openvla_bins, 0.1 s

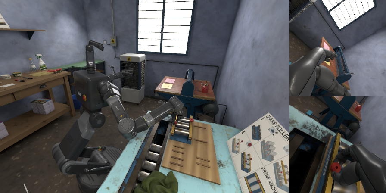R 212 182 958, -2 91 41, 49 -35 80, 19, tips 14 30 124, 23 66 125, 5 63 124, -10 41 60, -21 40 55. L -155 -266 1507, 99 -4 -10, -8 38 -92, 96, tips 15 12 123, 21 -106 124, 4 -106 125, -13 -107 122, -28 -104 102. Base. Camera 651, 3 -91 -42

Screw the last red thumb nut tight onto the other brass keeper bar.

128 128 128 128 134 131 13 128 129 127 128 128 128 128 128 128 128 129 127 128 128 127 128 128 128 128 128 128 255 128 128 128 128 128 128 128 128 128 128 128 128 128 128 128 128 128 128
